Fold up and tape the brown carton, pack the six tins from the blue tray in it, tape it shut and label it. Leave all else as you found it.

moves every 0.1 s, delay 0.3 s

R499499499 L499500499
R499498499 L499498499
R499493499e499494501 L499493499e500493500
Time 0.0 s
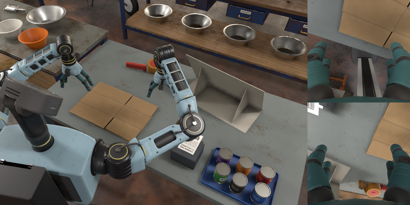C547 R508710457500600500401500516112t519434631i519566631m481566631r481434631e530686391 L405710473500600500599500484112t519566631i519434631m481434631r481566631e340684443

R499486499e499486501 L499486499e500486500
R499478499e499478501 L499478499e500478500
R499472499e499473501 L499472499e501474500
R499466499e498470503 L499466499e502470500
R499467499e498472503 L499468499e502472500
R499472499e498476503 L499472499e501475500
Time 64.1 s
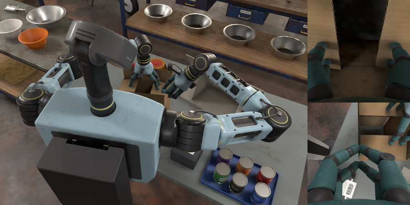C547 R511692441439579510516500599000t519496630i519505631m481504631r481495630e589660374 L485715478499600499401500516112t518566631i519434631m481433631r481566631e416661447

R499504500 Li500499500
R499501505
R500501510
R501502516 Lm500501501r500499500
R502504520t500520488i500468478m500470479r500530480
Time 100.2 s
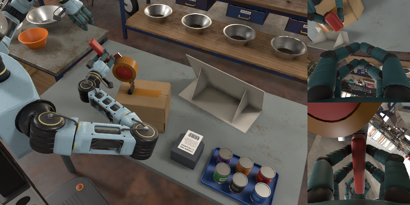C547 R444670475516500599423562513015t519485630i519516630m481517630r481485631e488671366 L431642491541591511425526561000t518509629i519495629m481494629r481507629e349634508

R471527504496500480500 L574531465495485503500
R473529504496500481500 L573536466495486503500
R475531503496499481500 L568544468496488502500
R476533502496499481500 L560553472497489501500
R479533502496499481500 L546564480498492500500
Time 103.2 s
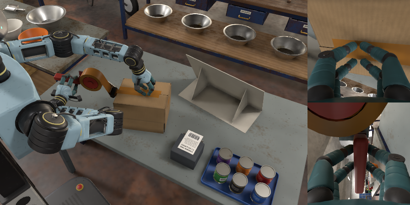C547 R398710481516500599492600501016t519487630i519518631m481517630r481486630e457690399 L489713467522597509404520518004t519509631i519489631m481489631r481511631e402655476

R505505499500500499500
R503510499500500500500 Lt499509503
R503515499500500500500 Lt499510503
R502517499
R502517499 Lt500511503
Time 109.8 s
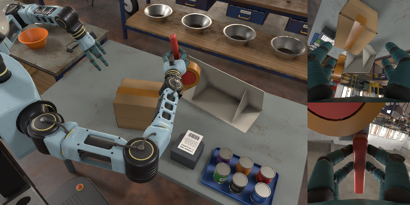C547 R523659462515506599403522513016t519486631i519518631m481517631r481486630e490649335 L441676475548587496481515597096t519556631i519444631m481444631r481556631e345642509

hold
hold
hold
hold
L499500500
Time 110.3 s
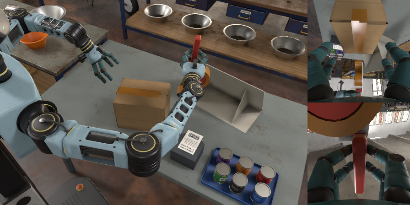C547 R539658459515500599401494515016t519486631i519517630m481517631r481486631e491647338 L448689473556582491516500599096t519556631i519444631m481444631r481556631e347648509

R498498500500500500500t499519491i501464478m501465479r501534479
hold
R497498500i501464478m501465479r501534479
Ri501464478m501465478r501534479
Ri501464478m501465478r501534479
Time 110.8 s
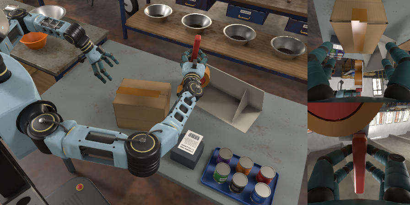C547 R538657459516500599401494516016t518486631i519517630m481517631r481486630e491647338 L448689473557582491516500599096t519556631i519444631m481444631r481556631e346648509

Ri501465478m501465479r501534479
hold
R498500499 L501501499500500499500
R496509500500500500500 L514511497499500495500
R495520500 L528523496499499491500
R495528501 L532534495498499489500
R495531502499499501500 L528539496499500489500
R493530502 L516540497499500491500
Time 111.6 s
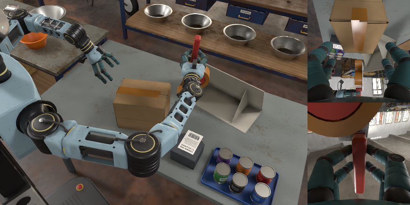C547 R538658459516500599401494516015t518485631i519517630m481517630r481486631e491647338 L449690473558581491516500599096t519556631i519444631m481444631r481556631e347649509

R489527502 L506538498499500493500
R485518502 L500533498
R481508503500500500500 L498526499500500497500
R482501503501500505500 L498516499
R484499502502500510500
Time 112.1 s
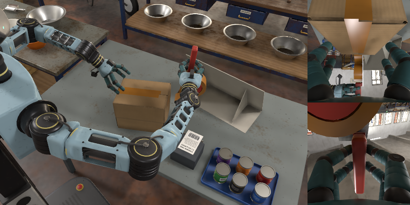C547 R536672460515501599401493515016t518485631i519517630m481517630r481485631e491654339 L460706472568573489515500599096t519556631i519444631m481444631r481556631e352659508

R489499501502500513500
R494499501502500513500i501466479m501465479r501533479
R496497501501500510500t501522490i501468481m501465479r501533480
R497494501i501470482m501465479r501533480
R496489500i501472483m501465479r501533480 Li500500501
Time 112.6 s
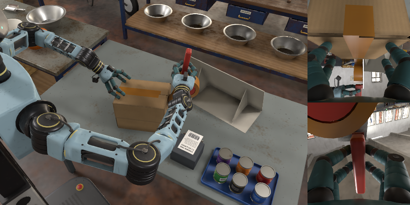C547 R530674461515501599402484515015t518483631i519515630m481517630r481486631e490657338 L460712471570571489515500599096t518556631i519444631m481444631r481556631e352663507

R496485500
R497485501
R497487501
R497491501501499501500 Lt501499501
R497494501501499500500
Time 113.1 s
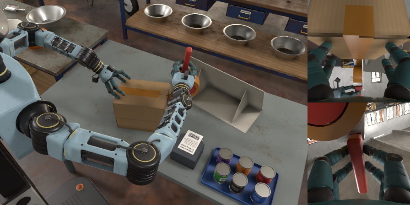C547 R530672461515502599404478515016t517481631i519513629m481517630r481486631e490656337 L460712471570571489515500599096t518556631i519444631m481444631r481556631e352663507

R497496501500499496500
R497496501499500492500 Li500501500
R495491501498500488500
R491486501498500486500t500525489m500467480 Lt501500500m500501500r500499500
R483481503498500486500t500523489i500470482r500535478 Lt500496500i500507501m500507501r500493501
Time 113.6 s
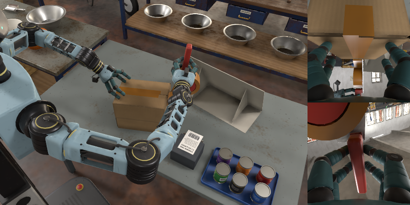C547 R530669461515501599403480515016t518482631i519513629m481517630r481485631e491654337 L460712471570571489515500599096t518556631i519444631m481444631r481556631e352663507

R475481504498500487500 Lt500493501i500512502m500512502r500488502
R468486506498500489500 Lm500510501
R466492506499500490500 Lt501495501i500509502m500504501r500496501
R471500505499499492500 Lt501498500i500506501m500498499r500502499
R479505503 L499504501t501499500i500504501m500495499r500505499
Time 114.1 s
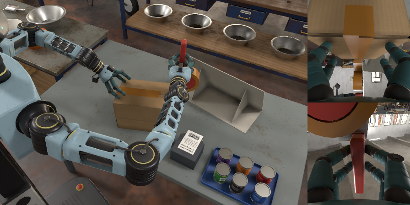C547 R525663461515501599401500515015t518484631i519515630m481516630r481485631e490654336 L460712471570571489515500599095t518555631i519444631m481449632r481551632e352663507

R486505502500500499500 Lt501500500i500503501m500495499r500506499
R486502502501500501500 Lt501501500i500502500m500495499
R480501504500500500500 Lr500504499
R472501505500500497500 Li500501500m500497500
R466501506499500496500 Lt501501500
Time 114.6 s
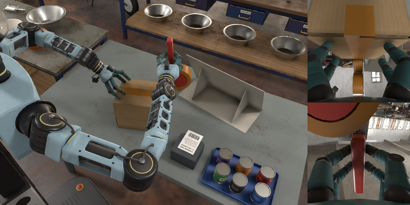C547 R515663463515501599402509515015t518484631i519516630m481516630r481485631e489661334 L460712471570571489515500599092t518553631i519445631m481450632r481550632e352663507

R464501506499500495500e493526504 Lm500498500r500502500
R464502507499500496500e493525506 Li500500501
R466502507499500495500 Lt501502500
R475501505499500493500
R484499503498500491500
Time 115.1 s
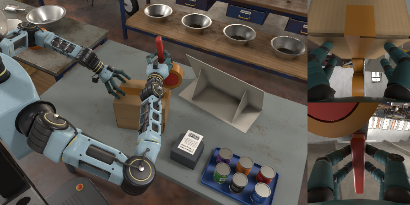C547 R503663465515501599402513515015t518484631i519516630m481516630r481485631e486669335 L460712471570570489515500599092t518554631i519445631m481446632r481554631e352663507

R490493502498499489500
R492484501498499489500
R494472501499499490500
R495466500499500492500
R497473500499500495500
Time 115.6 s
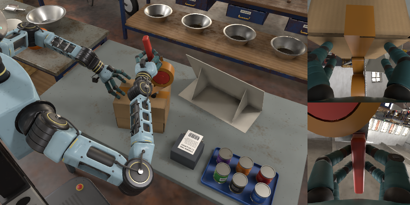C547 R494663466516501599404524515015t518485630i519516630m481516630r481485631e485674337 L460712471570570489515500599093t518554632i519445632m481446632r481555632e352663507

hold
R499495500
R499498500500500499500
hold
R499497500500500498500 Lt501497500i500505500m500505500r500494500
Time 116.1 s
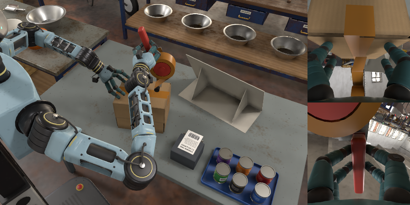C547 R492652467515501599407533514015t518485630i519516630m481516630r481485631e488667337 L460712471570571489515500599093t518554632i519445632m481446632r481555632e352663507

R498486500499500496500 Lt501489501i500518501m500518501r500481501
R498475500499500493500 Lt501479500i500534499m500533499r500467499
R494467501498500489500 Lt501471498i500546495m500541494r500459494
R491469501498500486500 L499503501t501471496i500545492m500535491r500465491
R486475503497500484500 L500496502t500470491i500545484m500532485r500468485
R485484501496501484500 L499485502t500473490i500535483m500526486r500474486
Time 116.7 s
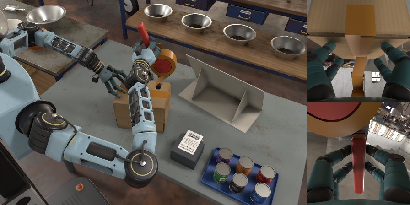C547 R492647467515501599408538514016t518485630i519516630m481516630r481485631e489665338 L460711471570571489515500599072t518543632i519455632m481467632r481533632e352663507

R493499488491506487500 L498465501501500502500t500504503i500487505m500484506r500516506
R506511471486513492500 L494454500500499505500t500511506
R517521459482517496500 L487468503493497505500t500512505e493480504
R523525456480518497500 L481492509485495503500t500505502
R525527457478518499500 L476512515479493501500
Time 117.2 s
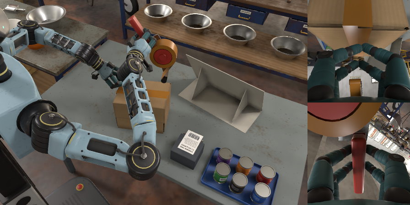C547 R489641466520505598418556513016t518485630i519516630m481516630r481485631e491659339 L460705472569572489515500599004t518515627i519494625m481490626r481510626e352661508

R525527459477517499500 L474519519477492501500
R525528458476516501500 L473521518477492501500
R526528456475515502500 L472521517477493502500
R527528453475514504500 L473520516477493502500
R528528453474512505500 L474520516477493503500
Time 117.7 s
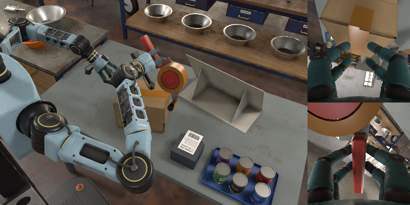C547 R500653447544532584424563516016t519485630i519517630m481516630r481485631e487653328 L452704476567571478506524597029t518523631i519478631m481477631r481523631e342658509

R529529453474511506500 L474520517477494504500
R529530453473510508500 L474521517477494505500
R530531452473509510500t500520491i500467482m500467481r500536477 L474520516476495505500
R531532450474507512500 L474521516476495506500
R532533448475506514500 L474520516477495507500
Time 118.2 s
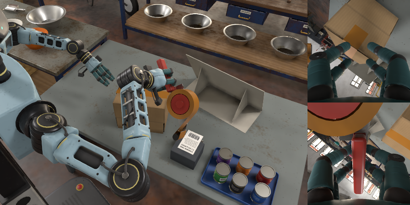C547 R512666427554561557422562507016t519485630i519517630m481516630r481485631e484649321 L441713483568563462495556583029t518523631i519477631m481477631r481523631e329662507

R532533448476504516500 L474520516477496508500
R533533447477503518500 L474520516477496508500
R534534446479502519500 L474520516477497508500
R535535445481500521500 L474521516478497509500
R535536444484499522500 L475520515479497509500e507508499
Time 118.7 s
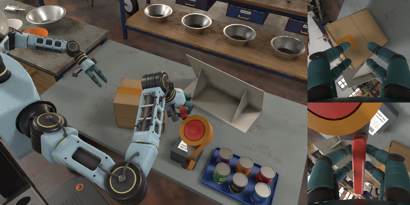C547 R526681405543587526411546494016t519485630i519517630m481516630r481485631e482649318 L430722490566553446483580558029t518523631i519477631m481477631r481523631e323667504

R535536444487498524500 L482514510486498506500e506505500
R533534447490498523500 L491507505493499503500
R522524462493498516500
R510512480496499508500
R501502493t500522489 L498499499
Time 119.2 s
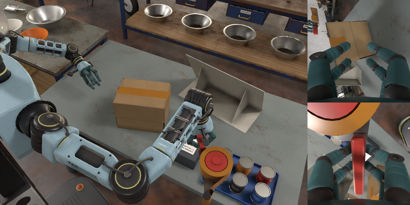C547 R542697382511599505402512485016t519485631i519516630m481516630r481485631e484651321 L420729496563542435471591531029t518523631i519477631m481477631r481523631e323670503

L497499500
hold
hold
R499499500498500499500
B500500502
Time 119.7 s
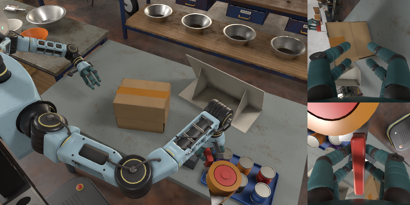C547 R546701374499600501401500484016t518485631i519516630m481516630r481485631e486653326 L420730496563542435471591531029t518523631i519477631m481477631r481523631e324671503

B500500508
R498497500 B500499516
B499499526
B499499535
B499499543
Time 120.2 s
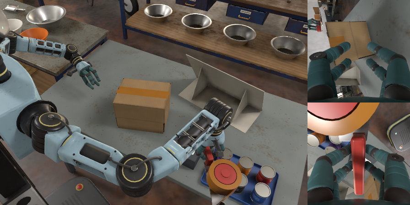C547 R546702377500600501402500482016t518485631i519516630m481516630r481485631e487653327 L418730497564543436470590530029t518523631i519477631m481477631r481523631e323671502

R498497500498500499500 B499498550
B498498558
B498498565
B499498570
B499498575
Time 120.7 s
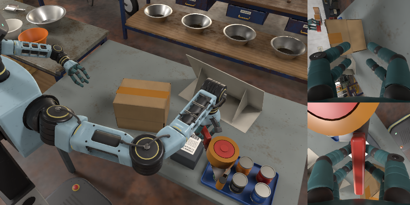C547 R546702398500600500405500470016t518485631i519516630m481516630r481485631e494653342 L404730501571543444467590526029t518523631i519477631m481477631r481523631e308671494

B498498580
B498497583
B498497585
B498497586
B498498586
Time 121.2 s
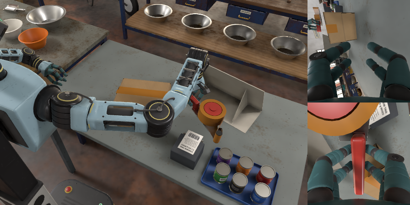C547 R536702446500600500417500444016t518485631i519516630m481516630r481485631e501653373 L371730504584543467460590516029t518523631i519477631m481477631r481523631e283671473

B498497586
R498498499499500499500 B498497584
B498497581
B498498577
B499498574
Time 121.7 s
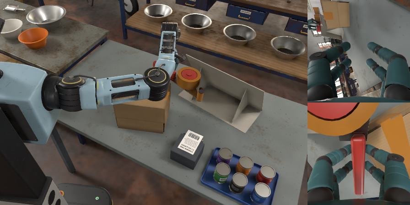C547 R510702491500600500438500421016t518485631i519516630m481516630r481485631e499653412 L335730497590543494458591503029t518523631i519477631m481477631r481523631e261671440

B499498568
B499498562
B498498555
Rm500468482r500536476 B499499547
B499499539
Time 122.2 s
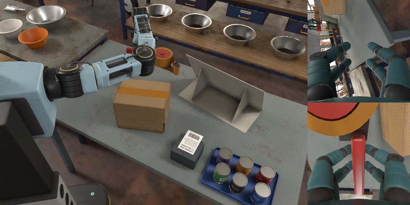C547 R478702523500600499461500408016t518485631i519516630m481516630r481485631e488653444 L307730482589542518458591492029t518523631i519477631m481477631r481523631e251671407

B499499531
B499499522
B500500512
B502498504
B509490501
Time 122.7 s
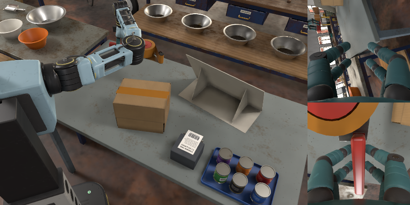C547 R456702536500600500475500403016t518485631i519516630m481516630r481485631e477653462 L294730470585542531460591486029t518523631i519477631m481477631r481523631e249671386

B519479500
B529468500
B535461500
B537459500
B534463500
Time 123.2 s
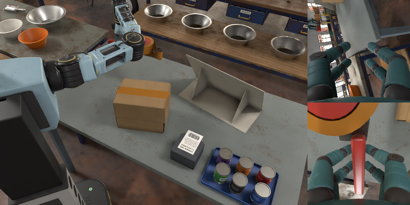C547 R457700543501600500476500403016t518485631i519516630m481516630r481485631e477653469 L295729475585542532461591486029t518523631i519477631m481477631r481523631e251671388

B527471500
B516482500
hold
hold
hold
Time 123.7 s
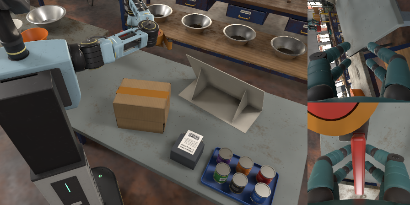C547 R470703567500600499477499403016t518485631i519516630m481516630r481485631e489653491 L308730499585543532460590485029t518523631i519477631m481477631r481523631e263671411

hold
hold
hold
hold
hold
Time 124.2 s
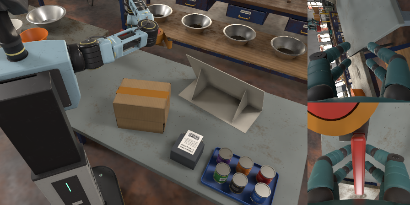C547 R469701566500600500476500403016t518485631i519516630m481516630r481485631e490653493 L307730498585542532460591485029t518523631i519477631m481477631r481523631e264671412

hold
hold
hold
R501520499500500499500
R503541498500501500500
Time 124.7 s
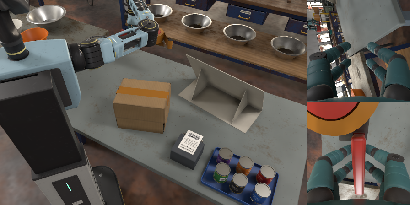C547 R469702566500600500476500403016t518485631i519516630m481516630r481485631e490653493 L308730498585543532460591485029t518523631i519477631m481477631r481523631e264671412

R504559497
R505562498500501500500
R505563498
R505563498
R505563497501501497500
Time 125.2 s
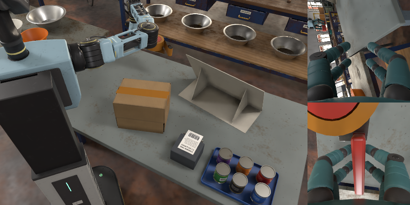C547 R470716567499600499476499403016t518485631i519516630m481517630r481485631e490656493 L308730498585543532460590485029t518523631i519477631m481477631r481523631e264671413

R504561497
R502552498501501495500
R499541500500500494500
R498530500
R498522500
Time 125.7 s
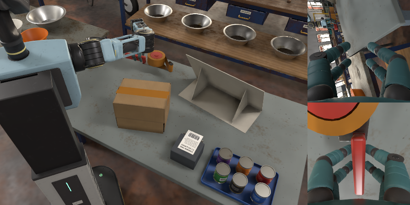C547 R473744566500600498475498403016t518485631i519516630m481517630r481485631e486664495 L308730498585543532460590485029t518523631i519477631m481477631r481523631e264671413

R499515499
R500511498
R500506498501500499500
R500503499501500501500
R499500499501500501500
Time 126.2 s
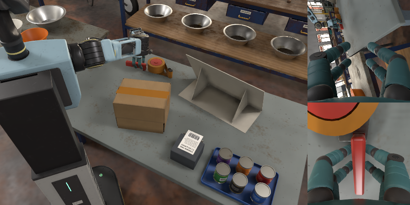C547 R472757567503600498475499403016t518485631i519516630m481517630r481485631e480671497 L308730498585543532460590485029t518523631i519477631m481477631r481523631e264671413

hold
hold
R500500499500500501500t500517492i500474487m500474488r500528484
Rt500506498i500491497m500491497r500510496
Rt500499500i500501500m500501500r500499500
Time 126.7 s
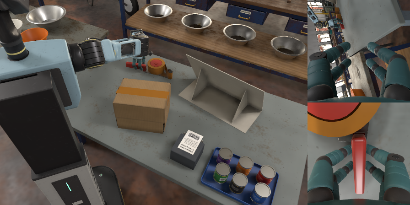C547 R472758567502600499474500403016t518485631i519517631m481517630r481486630e480672497 L308730498585543532460591485029t518523631i519477631m481477631r481523631e264671413

Rt500497500i500503500m500503500r500497500
Rt500495500i500504500m500504500r500495500
Rt500492500i500506500m500507500r500492500
Rm500505500
Rt500497500i500503500m500502500r500496500
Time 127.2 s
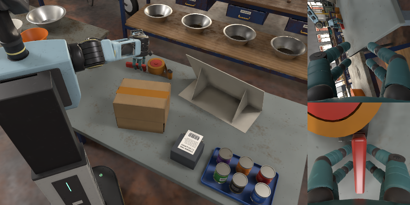C547 R472758567501600499474499403021t518482631i519519631m481520631r481483631e480672497 L308730498585542532460591485029t518523631i519477631m481477631r481523631e264671413

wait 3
R500496499
R500491499e503492500
R500481499
R500471498
R500459498
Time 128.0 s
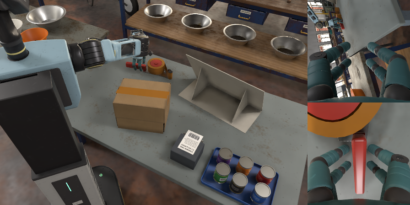C547 R472758567501600499474499403032t518476631i519524631m481524631r481476631e480672497 L308730498585542532460591485029t518523631i519477631m481477631r481523631e264671413

R497451497500501501500
R482450491497507507500
R464454482493513514500
R450457476490517520500
R445459473488519522500
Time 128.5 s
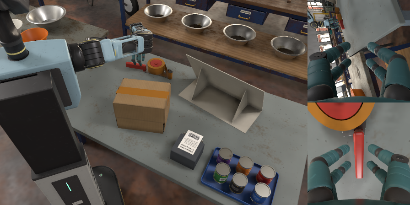C547 R472745566501600500474500403032t518476631i519524631m481524631r481476631e485665495 L308730498585542532460591485029t518523631i519477631m481477631r481523631e264671413

R444459473487519522500
R444459473485519521500
R444459473484518521500
R445459472482518521500
R445460472481517520500
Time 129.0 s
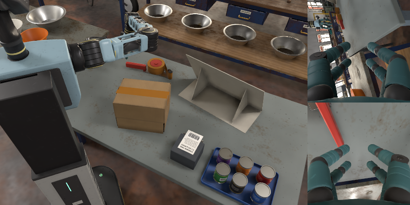C547 R453727557475596490455480413032t518476631i519524631m481524631r481476631e491660491 L308730498585542532460591485029t518523631i519477631m481477631r481523631e264671413

R444460473480517520500
R444460473480516520500e501496500
R444460473479515519500
R444460473478514519500
R444460473477512519500
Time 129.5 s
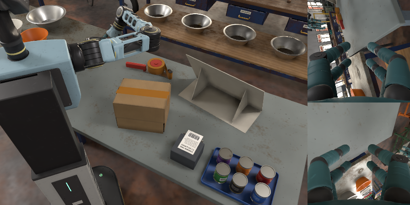C547 R428709545446581479445446436032t518476631i519524631m481524631r481476631e493658489 L308730498585542532460591485029t518523631i519477631m481477631r481523631e264671413

R444460473476511519500
R447462474477510517500
R463473481483507512500
R481486489
hold
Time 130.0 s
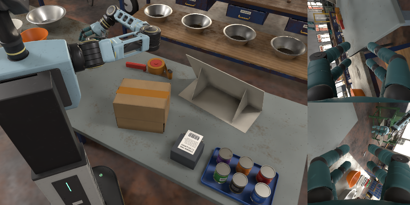C547 R403692534422556470453417469032t518476631i519524631m481524631r481476631e493657489 L308730498585542532460591485029t518523631i519477631m481477631r481523631e264671413

R499499499499500502500
hold
hold
R500499499
B497496496
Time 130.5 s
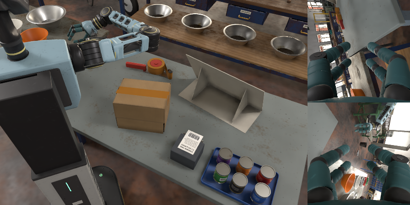C547 R394685529416543468460410485032t518476631i519524631m481524631r481476631e492659490 L308730498585542532460591485029t518523631i519477631m481477631r481523631e264671413

B491489488
B483480479
B476472470
B470465462
B464460456
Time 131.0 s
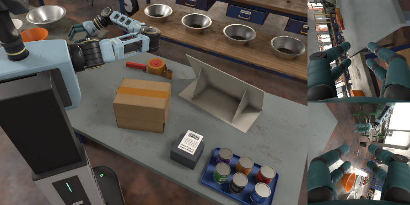C547 R396685529415542469460409486032t518476631i519524631m481524631r481476631e495659488 L310730499585542531460591486029t518523631i519477631m481477631r481523631e266671414

B459455451
B456451446
B454449443
B452448441
B452448441
